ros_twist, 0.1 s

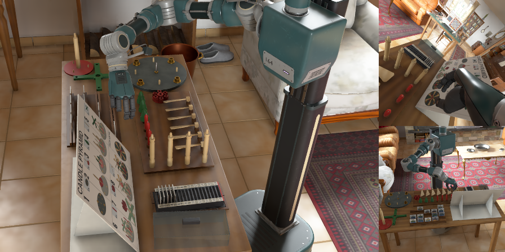R 518 -216 190, 4 7 -100, 35 93 8, 20, tips 15 29 124, 24 65 125, 6 64 126, -10 40 66, -21 39 59. Base. Camera 1134 878 1155, -48 -61 -63, -81 59 5

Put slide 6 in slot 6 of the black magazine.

twist: {linear: {x: 0.000, y: -0.263, z: -0.040}, angular: {x: 0.00, y: -0.01, z: -1.43}}
gripper: {position: 0.021}
thumb: {thumb_x: 0.000, thumb_y: 0.000, thumb_z: 0.000}
index: {index_x: 0.000, index_y: 0.000, index_z: 0.000}
middle: {middle_x: 0.000, middle_y: 0.000, middle_z: 0.000}
ring: {ring_x: 0.000, ring_y: 0.000, ring_z: 0.000}
little: {little_x: 0.000, little_y: 0.000, little_z: 0.000}
cmd_vel: {linear: {x: 0.000, y: 0.000}, angular: {z: 0.00}}
